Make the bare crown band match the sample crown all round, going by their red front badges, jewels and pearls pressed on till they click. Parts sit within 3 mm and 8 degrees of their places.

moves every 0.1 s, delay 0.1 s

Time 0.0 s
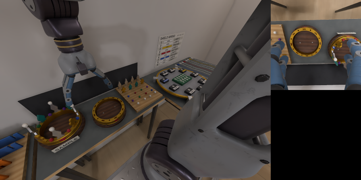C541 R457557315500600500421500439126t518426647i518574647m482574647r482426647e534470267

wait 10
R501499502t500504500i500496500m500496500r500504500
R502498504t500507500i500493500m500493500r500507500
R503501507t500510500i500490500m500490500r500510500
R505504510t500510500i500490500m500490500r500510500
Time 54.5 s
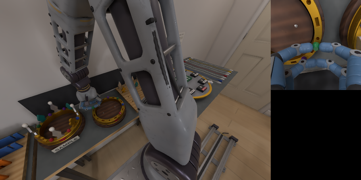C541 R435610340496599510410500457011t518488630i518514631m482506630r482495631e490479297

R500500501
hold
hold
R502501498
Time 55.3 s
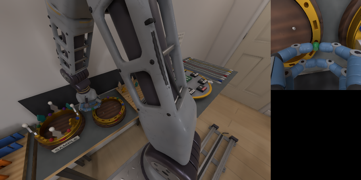C541 R435611339495599510410500457011t518488630i518514631m482506630r482495631e490479296

R500506500
hold
hold
hold
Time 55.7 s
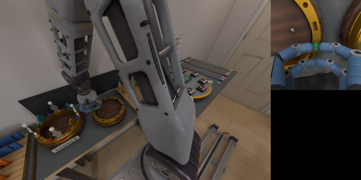C541 R435613338495599510410500457011t518488630i518514631m482506630r482495631e489480297

R500503500
R500505500
R500506500
R500505500
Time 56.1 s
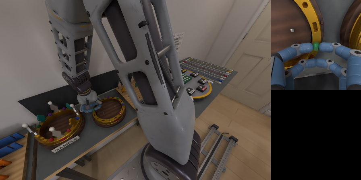C541 R435614338495599510410500457011t518488630i518514630m482506630r482495631e488480298

R500505500
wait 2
R501503500t500503498i500494498m500494497r500506497
R501502500t500500501i500499500m500499500r500501500
R500501500t500499500i500501500m500501500r500499500
R500500500
R500498500t500499500i500501500m500501499r500499499
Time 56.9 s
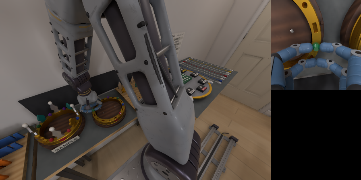C541 R435614338495599509410500457013t518487630i518515630m482507631r482494631e488480298

R500495500t500498500i500501500m500501499r500499499
R500490500t500494500i500505500m500505500r500495500
R502487501t500494500i500506500m500510500r500490500
R512487507t500496500i500504500r500489500
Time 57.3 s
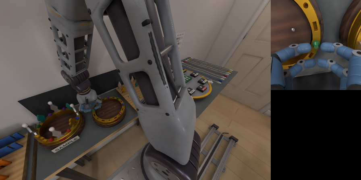C541 R435611338495599510410500457019t518483630i518518630m482510630r482491631e489479297

R524490514500499500500t500500501i500501500m500507500r500492500
R538494521500498500500i500499500
R548498527500496500500i500498500
R554501530500496499500
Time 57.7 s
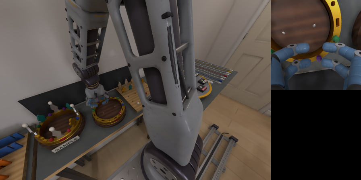C541 R448608345494599509411499455023t518481631i518520630m482518630r482482631e497477297

R555503530500496499500
R555503530500496499500
R555503530500495499500
R555503530501495500500
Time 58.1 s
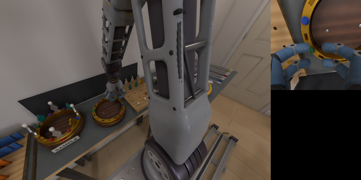C541 R471609358494599508414499449022t518482631i518519630m482519631r482481631e506475301

R555503530501496499500
R555503530500496499500
R555504530500496499500
R555505530501496499500
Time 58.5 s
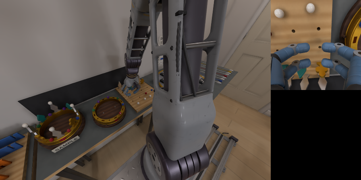C541 R495610371493599508417499444021t518482631i518519630m482519631r482481631e515476307

R553508529501496499500
R544513524500497499500
R531518517500498499500
R516518509
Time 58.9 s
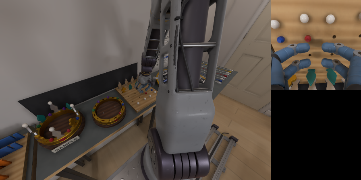C541 R515614382493599508421499439021t518482631i518519630m482519631r482481631e523479316

R505516503
R500513500
R499510500
hold
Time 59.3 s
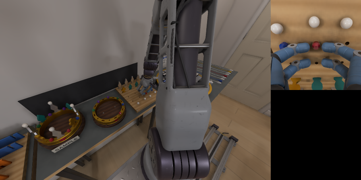C541 R518621383493599508421499439021t518482631i518519630m482519631r482481631e524483323

hold
hold
Rt500504500i500497500m500497500r500504500
Rt500505500i500495500m500495500r500505500
Rr500505500
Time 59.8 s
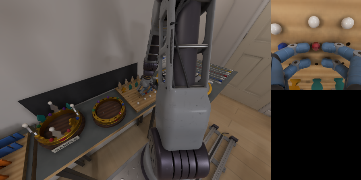C541 R518621383493599508421500439020t518482631i518518630m482518630r482482631e524483324

Rt500504500i500495500m500495500r500505500
Rt500498500i500501500m500495500r500505500
Ri500501500m500495500r500505500
Rm500495500r500505500
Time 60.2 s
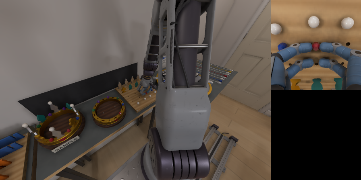C541 R518621383493599508421500439013t518486631i518515631m482512631r482488631e524483324

Rm500495500r500505500
Rm500495500r500505500
Rt500503499i500497499m500498499r500502499
Rt500506497i500493497m500495496r500506496
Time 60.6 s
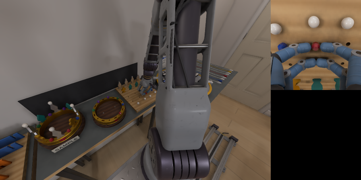C541 R518621383493599508421500439016t518484631i518516631m482507631r482493631e524483324

Rt500504500i500497500m500497500r500503499
Rt500502500i500498499m500497499r500503499
Rt500504498i500494497m500494497r500506497
Rt500506496i500490494m500490493r500510493
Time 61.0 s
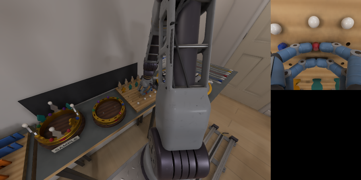C541 R518621383493599508421500439013t518486631i518515631m482507631r482494631e524483324

Rt500507496m500490493r500511493
Ri500489495m500489494r500511494
R500498500t500507497r500511494
R500494500
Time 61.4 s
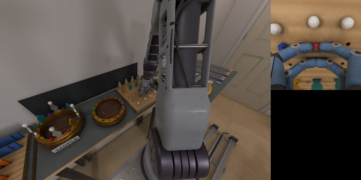C541 R518621383493599508421500439011t518487630i518514630m482506630r482495630e524483324

R500490500
R495487496500499500500
R488483487500497500500
R478482476500492500500
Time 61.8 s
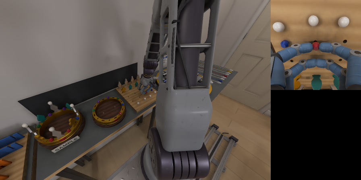C541 R517617383493599508421500439011t518487631i518514631m482505630r482495631e524481320

R468485465500486500500
R461490458500483500500
R460492456500482500500
R459494456499481501500
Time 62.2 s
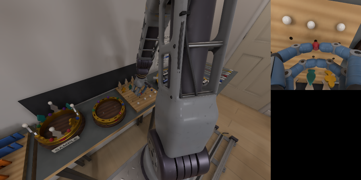C541 R504611369492599507433500425011t518487631i518514631m482505630r482495631e520476307

R459494456499481501500
R459494456500481501500
R459494456500481501500
R459495456499481500500
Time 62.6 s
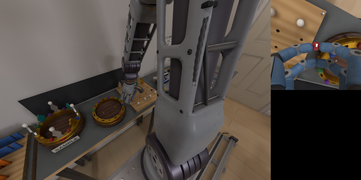C541 R487608350491599505457501410011t518487631i518514631m482505630r482495631e516472294

R459495456499481500500
R459496457499481501500
R460498457499482501500
R466504462499485501500
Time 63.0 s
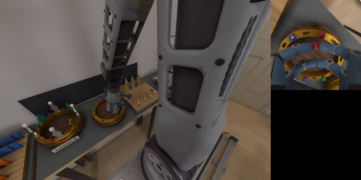C541 R469606331490599502484501401011t518487631i518514631m482505630r482495631e514471285

R475510473499490501500
R485510485499495501500
R494505494
hold
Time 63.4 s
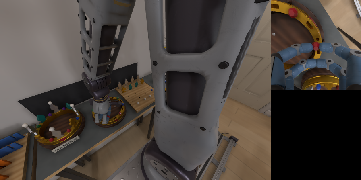C541 R458609319490599500500500400011t518487631i518514631m482505630r482495631e509471284

hold
hold
R502502500
R504504500
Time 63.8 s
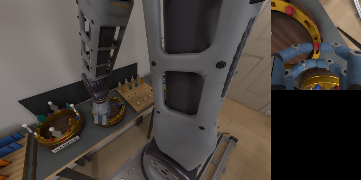C541 R458610318489599500500500400011t518487631i518514631m482505630r482495631e509472285

R503505500
R501506500
R500506500
R500505500
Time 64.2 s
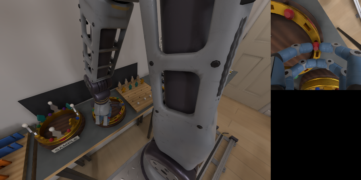C541 R459612318489599500500500400011t518487631i518514631m482505630r482495631e508472286

R501503499
R500502500
hold
R500500500
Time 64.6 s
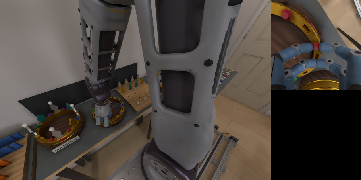C541 R459613318489599500500500400011t518487631i518514631m482505630r482495631e507472287

hold
R500503500
R500505500
R500506500
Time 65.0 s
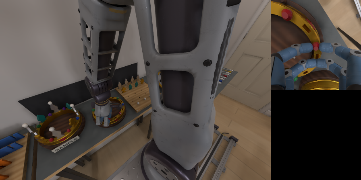C541 R459614318489599500500500400011t518487631i518514631m482505630r482495631e506472287

R500505500
hold
hold
Rt500503499i500494498m500494497r500506497
R500502500t500500501i500499500m500499500r500501500
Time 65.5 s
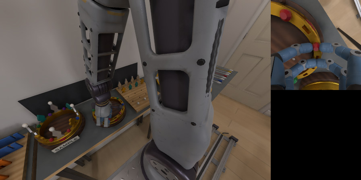C541 R459615318489599500500500400011t518487630i518514630m482506630r482494631e505473288

R500501500t500499500i500500501m500501500r500499500
R500499500t500499500i500501500
R500498500t500499500i500501500m500501499r500499499
R500496500t500499499
R500490500t500495500i500505500m500505500r500495500
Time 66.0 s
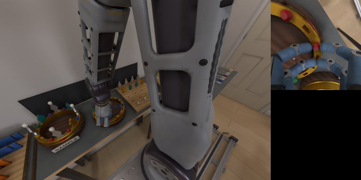C541 R459614318489599500500500400014t518486630i518516630m482507631r482493631e506473287

R501486501t500494500i500506500m500510500r500490500
R508487509500501500500t500496500i500505500m500510500r500490500
R517490519500504500500t500499500i500502500
R528494530500509500500t500501500i500499500r500496500
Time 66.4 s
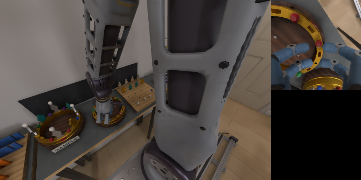C541 R462609321489599500499500400025t518480630i518521630m482516630r482484631e510471285

R537498539500514500500i500498501
R541501543500516499500i500498500
R542502544500516499500
R542503544501516499500i500499500
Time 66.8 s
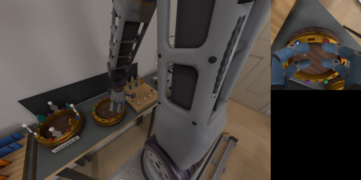C541 R477608337489599501479499402022t518481630i518519631m482518630r482481631e515471288

R542503544501516499500
R541503544501516499500
R541503543500516499500
R541503543500516499500
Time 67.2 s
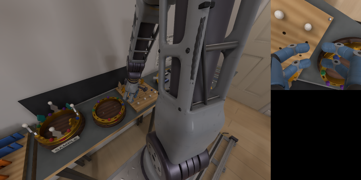C541 R495609356489599504456499410022t518481630i518519631m482518630r482481631e518473297

R542503544501516499500
R542504544501516499500
R541504544500517499500
R541505544500517499500
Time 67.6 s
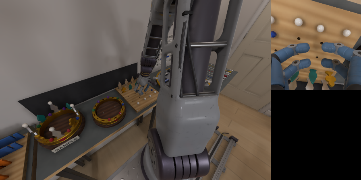C541 R513610375491599506436499423022t518481630i518519631m482518630r482481631e523476309

R540508542501515499500
R532513534501511499500
R522517524500507499500
R511518512
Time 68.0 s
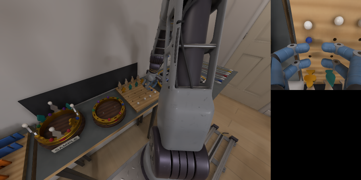C541 R529614391493599508422499437022t518481630i518519631m482518630r482481631e529482322

R504517504501501500500
R500513500
R500509500
R500504500
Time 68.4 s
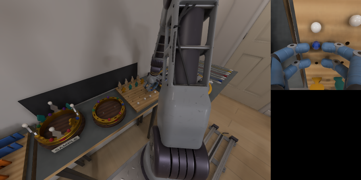C541 R530621393493599508421499439021t518481630i518519631m482518630r482481631e530486328

hold
hold
Rt500502500i500498500m500499500r500502500
R499500500t500505500i500495500m500495500r500505500
Ri500495500r500505500
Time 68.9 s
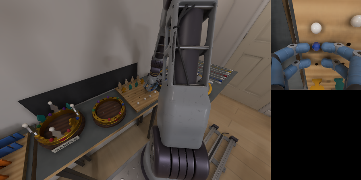C541 R531621393493599508421500439020t518482630i518518631m482518630r482482631e530486329

Rt500504500i500495500m500495500r500505500
Rt500498500i500499500m500495500r500505500
Rm500495500r500505499
Ri500500499m500495500r500505500
